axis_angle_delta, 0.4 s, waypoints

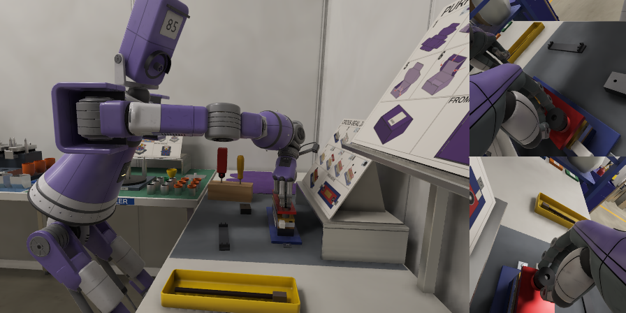R 574 -56 113, 0 0 -100, -31 -95 0, 18, tips 7 30 123, 25 62 125, 7 64 124, -10 43 56. L 582 139 114, 2 -1 -100, 39 92 -1, 2, tips 6 -41 120, 22 -64 125, 6 -51 121, -11 -43 55. Base. Camera 461 -886 382, -6 99 -16, 100 6 2

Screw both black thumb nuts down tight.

right position: -0.1 0.0 0.1; rotation: 0.00 -0.02 -1.00 6.5; gripper: 0.4; thumb: 2.2 2.9 -1.1; index: -0.3 -1.2 -0.4; middle: -0.2 -1.5 -0.6; ring: 0.0 -0.1 0.0
left position: -0.8 0.3 0.0; rotation: 0.12 0.11 -0.99 7.4; gripper: 0.0; thumb: 1.0 -0.2 0.1; index: 0.0 0.8 -0.2; middle: 0.0 -0.6 0.2; ring: 0.0 0.0 0.0
base: 0.0 0.1 0.1
